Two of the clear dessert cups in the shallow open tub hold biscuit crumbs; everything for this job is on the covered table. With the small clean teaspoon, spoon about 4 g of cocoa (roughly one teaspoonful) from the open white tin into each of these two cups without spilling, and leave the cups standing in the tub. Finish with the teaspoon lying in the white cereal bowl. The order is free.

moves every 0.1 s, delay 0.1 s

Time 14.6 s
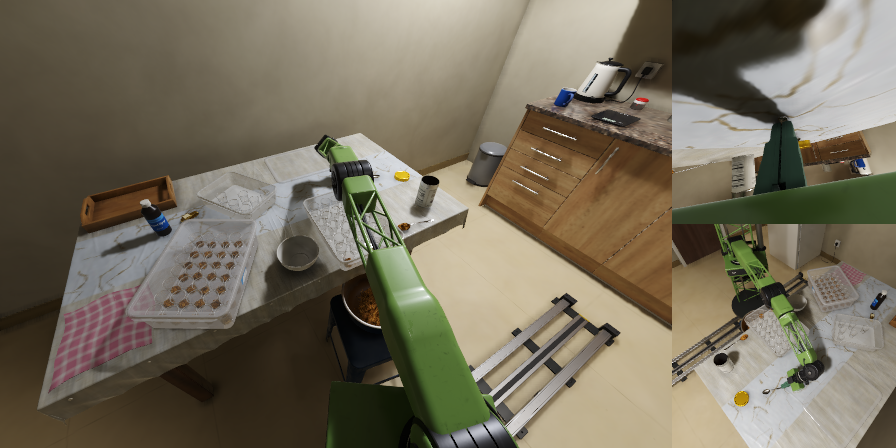C543 R532688535570572502498500600000e513616425

R510494501
R512498501
R510498501501500500522
R506499501
R502499501500500500500
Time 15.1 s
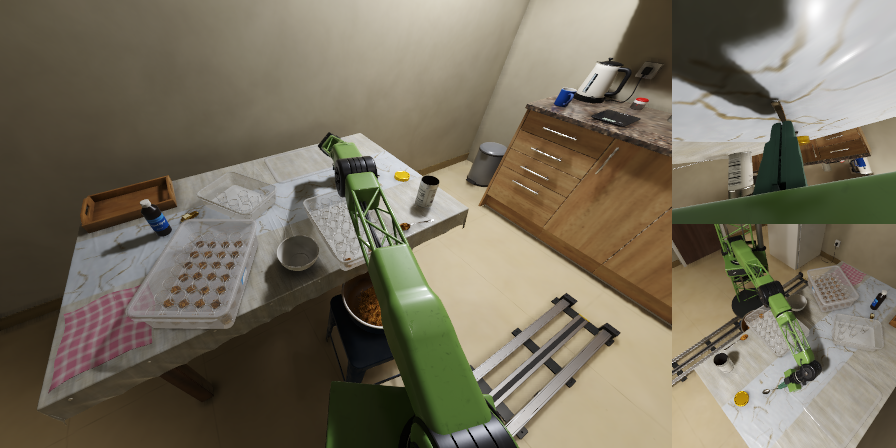C543 R537685536570572502498499600008e516611425

hold
hold
R500502500
R500507500
R500509500
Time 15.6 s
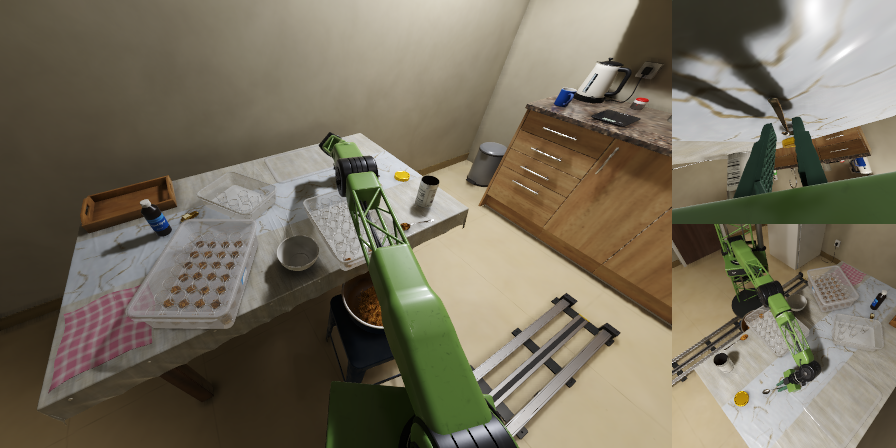C543 R537686536570572502498500600022e517612425

R500507500
R499504500
hold
R500503500
hold
R500503500500500501478
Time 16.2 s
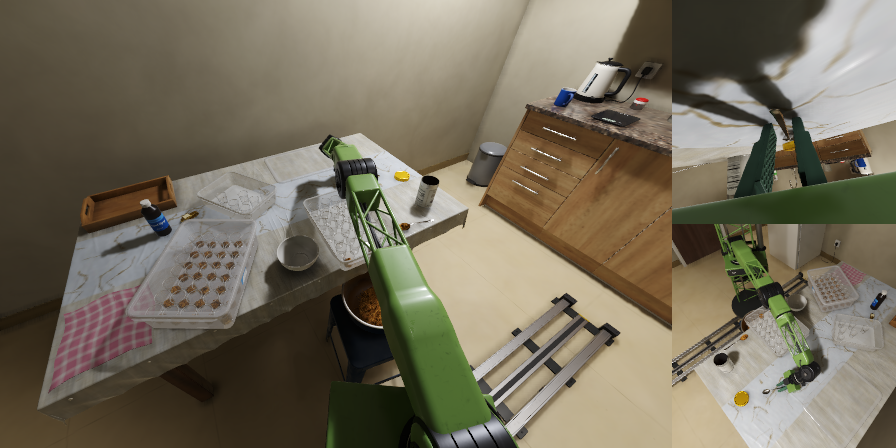C543 R537688536570571502498500600022e516614425

hold
hold
hold
hold
hold
